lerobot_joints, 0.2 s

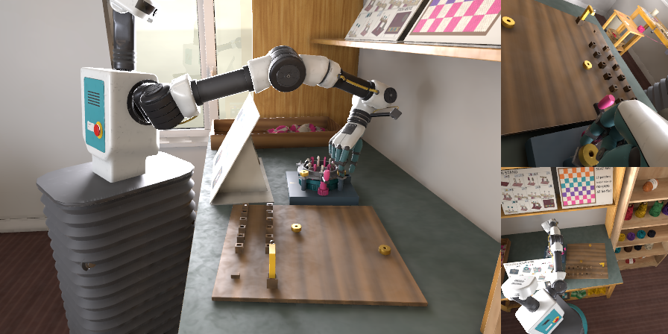R joints -55 141 45 -36 102 -26, 456 -504 93, -1 0 -100, -100 2 1, 17, tips 17 27 124, 16 75 126, 7 44 74, -10 40 66, -21 39 60. Torso joints 237. Base. Camera -449 -1040 477, 65 68 -34, 72 -69 -2
{"j1.pos": -54.7, "j2.pos": 140.6, "j3.pos": 44.9, "j4.pos": -35.6, "j5.pos": 101.5, "j6.pos": -26.1, "grip.pos": 18, "thumb_x.pos": 17.5, "thumb_y.pos": 27.4, "thumb_z.pos": 123.6, "index_x.pos": 16.4, "index_y.pos": 75.1, "index_z.pos": 125.8, "middle_x.pos": 6.7, "middle_y.pos": 43.7, "middle_z.pos": 74.0, "ring_x.pos": -9.8, "ring_y.pos": 39.8, "ring_z.pos": 66.3, "little_x.pos": -21.0, "little_y.pos": 38.7, "little_z.pos": 59.7, "t1.pos": 237.1, "forward.pos": 0.0, "left.pos": 0.0, "turn_left.pos": 0.0}

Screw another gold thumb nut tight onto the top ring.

{"j1.pos": -53.0, "j2.pos": 141.6, "j3.pos": 49.0, "j4.pos": -34.7, "j5.pos": 99.9, "j6.pos": -23.2, "grip.pos": 18, "thumb_x.pos": 14.8, "thumb_y.pos": 23.6, "thumb_z.pos": 124.1, "index_x.pos": 15.4, "index_y.pos": 68.0, "index_z.pos": 125.8, "middle_x.pos": 6.7, "middle_y.pos": 43.7, "middle_z.pos": 74.0, "ring_x.pos": -9.9, "ring_y.pos": 39.8, "ring_z.pos": 66.3, "little_x.pos": -20.7, "little_y.pos": 38.6, "little_z.pos": 59.8, "t1.pos": 237.0, "forward.pos": -0.1, "left.pos": 0.0, "turn_left.pos": 0.1}
